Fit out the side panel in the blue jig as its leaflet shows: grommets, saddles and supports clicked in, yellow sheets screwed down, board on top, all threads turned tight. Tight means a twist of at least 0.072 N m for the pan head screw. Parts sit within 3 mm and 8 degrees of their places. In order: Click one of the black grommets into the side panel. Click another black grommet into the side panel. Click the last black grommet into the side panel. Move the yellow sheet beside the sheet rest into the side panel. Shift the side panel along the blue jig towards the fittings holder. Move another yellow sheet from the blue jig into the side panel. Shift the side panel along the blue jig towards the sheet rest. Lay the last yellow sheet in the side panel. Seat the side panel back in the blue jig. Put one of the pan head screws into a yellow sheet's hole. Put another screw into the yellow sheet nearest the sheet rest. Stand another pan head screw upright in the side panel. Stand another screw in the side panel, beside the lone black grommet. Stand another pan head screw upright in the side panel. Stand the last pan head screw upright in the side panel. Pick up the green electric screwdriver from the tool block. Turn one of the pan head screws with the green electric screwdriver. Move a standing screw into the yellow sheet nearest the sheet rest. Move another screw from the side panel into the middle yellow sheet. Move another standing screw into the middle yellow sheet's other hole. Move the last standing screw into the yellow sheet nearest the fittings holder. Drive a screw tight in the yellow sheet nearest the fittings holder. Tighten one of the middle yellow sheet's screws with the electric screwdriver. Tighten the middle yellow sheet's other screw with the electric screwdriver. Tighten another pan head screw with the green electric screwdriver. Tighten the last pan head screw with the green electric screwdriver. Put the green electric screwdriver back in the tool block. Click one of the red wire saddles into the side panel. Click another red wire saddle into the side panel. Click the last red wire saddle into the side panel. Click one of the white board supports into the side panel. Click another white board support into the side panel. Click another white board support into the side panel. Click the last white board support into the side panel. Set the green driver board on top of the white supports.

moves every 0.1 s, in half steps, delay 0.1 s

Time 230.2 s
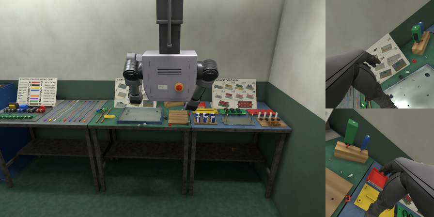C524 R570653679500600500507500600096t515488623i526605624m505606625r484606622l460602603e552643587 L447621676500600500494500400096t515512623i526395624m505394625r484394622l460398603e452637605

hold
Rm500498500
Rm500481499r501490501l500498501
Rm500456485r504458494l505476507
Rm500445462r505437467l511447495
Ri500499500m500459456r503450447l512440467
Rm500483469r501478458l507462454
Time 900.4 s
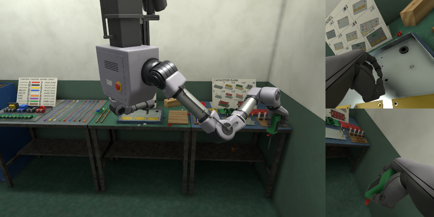C524 R651637495500600500586500550035t516521624i523571626m505571625r487569621l468565609e564616442 L466696665500600504523504403000t515464608i521447610m505456567r488459560l473461554e424642571

Rt506544481m500485495 L485498453m500500501
L486500451
L486500451
L487502455
L489504462
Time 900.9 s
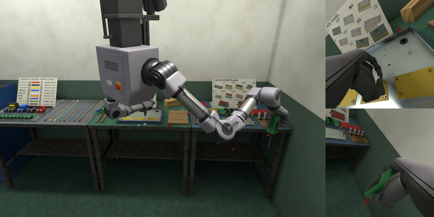C524 R651637495500600500586500550035t517521624i523571626m505571625r487568621l468565609e564616442 L462695651500600504523504403000t515464608i521447610m505456567r488459560l473461554e416644560

L493510473
L496512484
L498508493
hold
hold
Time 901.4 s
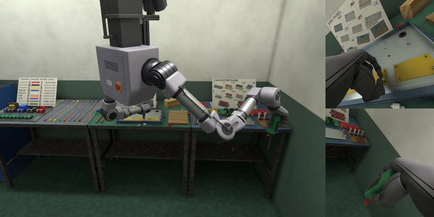C524 R651637495500600500586500550035t517521624i523571626m505571625r487568621l468565609e564616442 L460697644500600504523504403000t515464608i521447610m505456567r488459560l473461554e414644554

hold
Rt503544481 L502502501495500503500
L502506499492500506500
hold
hold
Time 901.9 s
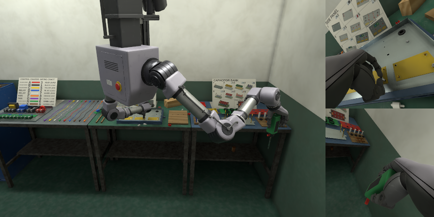C524 R651637495500600500586500550035t516521624i523571626m505571625r487568621l468565609e564616442 L460698644498600501523501403000t515464608i521447610m505456567r488459560l473461554e415644555

L500500500
hold
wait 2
L500502500
L500504500
L500506500
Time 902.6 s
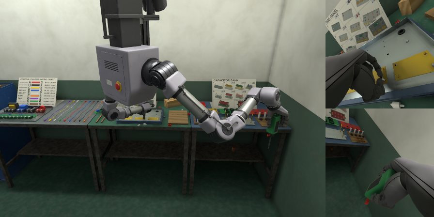C524 R651637495500600500586500550035t516521624i523571626m505571625r487568621l468565609e564616442 L460698644498600501523501403000t515464608i521447610m505456567r488459560l473461554e415644555

hold
L502502501
hold
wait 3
L500502500
hold
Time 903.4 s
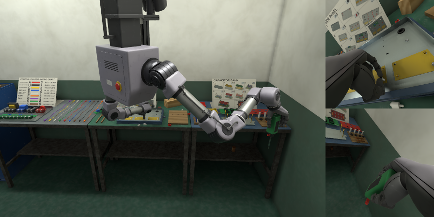C524 R651637495500600500586500550035t516521624i523571626m505571625r487568621l468565609e564616442 L460699644498600501523501403000t515464608i521447610m505456567r488459560l473461554e416644555

L500504500
hold
Lt501496499i500503499
Lm500500499l500500499
Lt501495498r500500499
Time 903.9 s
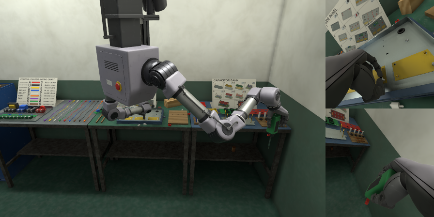C524 R651637495500600500586500550035t516521624i523571626m505571625r487568621l468565609e564616442 L460699644498600501523502403000t515465608i521447609m505456567r488459560l473461554e416644555

L501504498i500504498m500500498r500499498l500499498
Lt501494498m500500497
Lr500499498l500499498
Lm500499498r500499498
hold
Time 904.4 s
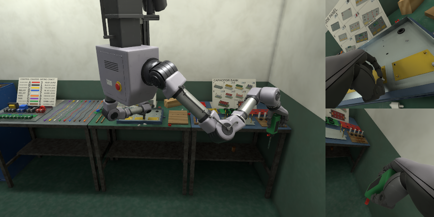C524 R651637495500600500586500550035t516521624i523571626m505571625r487568621l468565609e564616442 L460699644498600501523502403000t515464608i521447610m505456564r488458557l472460552e416644555

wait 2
L501502498
L501500498
L500498500
hold
L501498498
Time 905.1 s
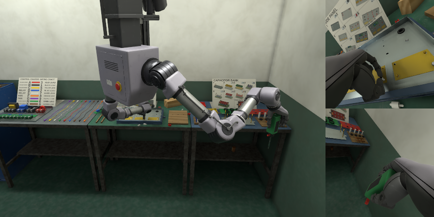C524 R651637495500600500586500550035t516521624i523571626m505571625r487568621l468565609e564616442 L460699644498600501523501403000t515464608i521446610m505455563r488457556l472460551e416644555

L502500499t501496498i500503499
L502502499t501497498m500501502r500501501l500501501
L502502501m500501503r500501503l500501502
L500504500m500501503r500501503
Lm500500502l500500502
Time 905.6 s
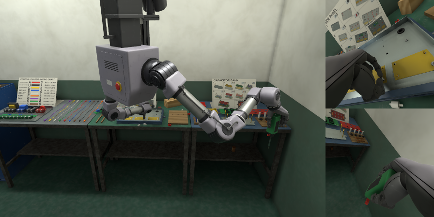C524 R651637495500600500586500550035t516521624i523571626m505571625r487568621l468565609e564616442 L460699644498600501523501403000t515464608i521446610m505456565r488458557l472461552e416644555

hold
hold
hold
hold
L500502500
hold
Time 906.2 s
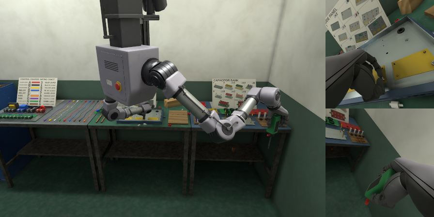C524 R651637495500600500586500550035t516521624i523571626m505571625r487568621l468565609e564616442 L460699644498600501523501403000t515464608i521446610m505456567r488458559l473461554e416644555

L500504500
hold
L502502499
hold
hold
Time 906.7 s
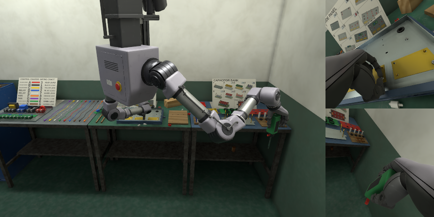C524 R651637495500600500586500550035t516521624i523571626m505571625r487568621l468565609e564616442 L460700644498600501523501403000t515464608i521447610m505456567r488458559l473461554e416644555

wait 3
L500502500t501498499
Lt500499500i500501500
Lt500501500i500499500
hold
Lt500501500i500498500
Lt500502500i500498500
Lt500504500i500496500
Lt500506500i501492500m500501503r500501503l500501502
Lt500504500i500494499m500501505r500501505l500501504
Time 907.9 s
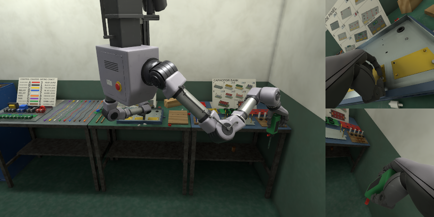C524 R651637495500600500586500550035t516521624i523571626m505571625r487568621l468565609e564616442 L459700644498600501523501403003t515468608i522443610m505456567r488458559l473461554e416644555

Lt500501500m500500505r500501505l500501504
L502498501m500500504l500501503
L502490501r500501502
L502482501i500499500
L500474500t500501500
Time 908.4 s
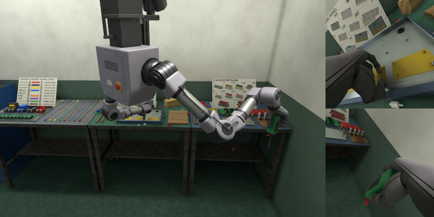C524 R651637495500600500586500550035t516521624i523571626m505571625r487568621l468565609e564616442 L460699644498600501523501403007t515470608i522438609m505457573r489460565l473462559e416644555

L500468500
L500478500
hold
hold
hold
L527502524
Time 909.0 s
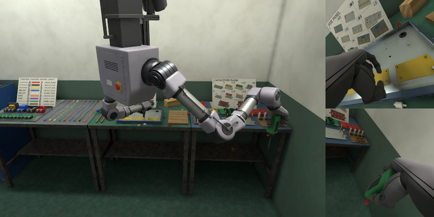C524 R651637495500600500586500550035t516521624i523571626m505571625r487568621l468565609e564616442 L460694644498600501523501403008t515471608i522437609m505457574r489460566l473463559e415644555

L552506547502500499500
L564504556
L561506553502500499500
L559506553502500499500
L561506553502500499500
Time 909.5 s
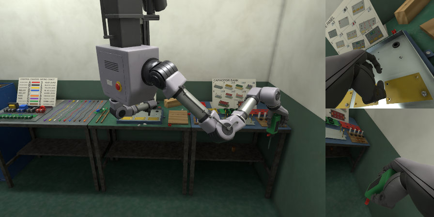C524 R651637495500600500586500550035t516521624i523571626m505571625r487568621l468565609e564616442 L472695655498600502523502403008t515471608i522437609m505457574r489460566l473463559e428644564

L561504553503500497500
L556504548
L534502529502500499500
L512500509
hold
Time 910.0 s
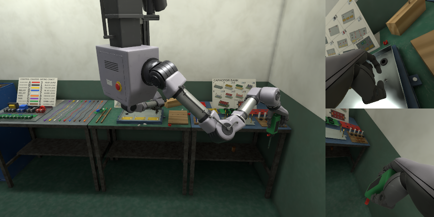C524 R651637495500600500586500550035t516521624i523571626m505571625r487568621l468565609e564616442 L486696668500600504523504403008t515471608i522437609m505457574r489460566l473463559e444639575

hold
L500508500
L500518500
L501522498
L500520500
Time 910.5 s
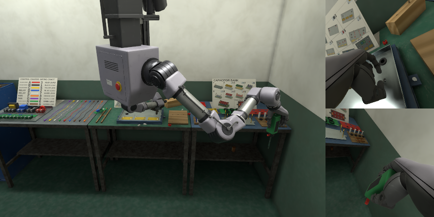C524 R651637495500600500586500550035t516521624i523571626m505571625r487568621l468565609e564616442 L486698667500600504523504403008t515471608i522437609m505457574r489460566l473463559e444639575

L500512500
hold
Rt503544481r501494498
hold
hold
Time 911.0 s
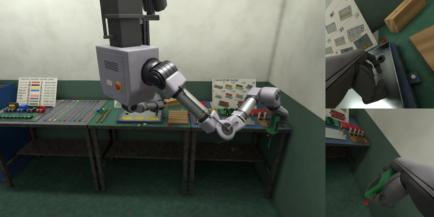C524 R651637495500600500586500550035t516521624i523571626m505571625r487568621l468565609e564616442 L486701667500600504523504403008t515471608i522437609m505457574r489460566l473463559e445639576

L502506501
L502510501
L500508500
Lt500500501
hold
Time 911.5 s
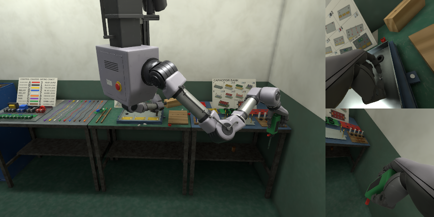C524 R651637495500600500586500550035t515521624i523571626m505571626r487569621l468565609e564616442 L486702668500600504523504403008t515471607i522437609m505457574r489460566l473463559e445639576

Lt501498501i500501500
Lt500495501i499505500
hold
Li500505500
Lt500498500i499505500
Li499505500
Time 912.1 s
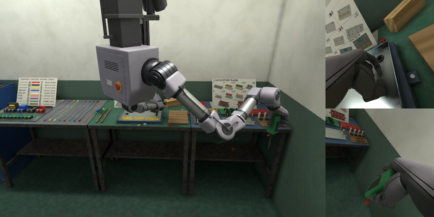C524 R651637495500600500586500550035t515521624i523571626m505571626r487569621l468565609e564616442 L486702667500600504523504403001t515466608i522443609m505457574r489460566l473463559e445639576

Lt500498500i499505500
Lt500500501i500499500
Rt505544481m500485494 Lt501499500i500502499
Lt501497499i500503498m500500497r500500498l500500498
Li500504498r500500497
Lt500497499i499504498m500500497l500500497
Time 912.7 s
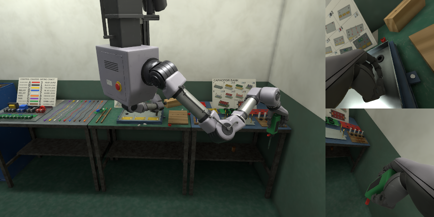C524 R651637495500600500586500550035t515521624i523571626m505571625r487569621l468565609e564616442 L486702668500600504523504403000t516465608i521446609m505457572r489460565l473463558e445639576

Lm500500497r500500497
Lm500500497r500500497l500500498
Lm500500497l500499498
Lm500500497r500499498
hold
Rt506544481 L501502498m500499499r500499499l500499499
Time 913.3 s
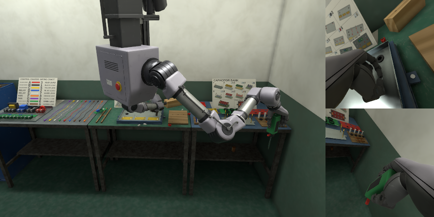C524 R651637495500600500586500550035t515521624i523571626m505571625r487569621l468565609e564616442 L486702668500600504523504403000t515465608i521446609m505457566r489460560l473462554e445639576

L501500498
L500496500
L500492500
L500490500t501495498i500505498m500500499r500499498l500500499
L500488500
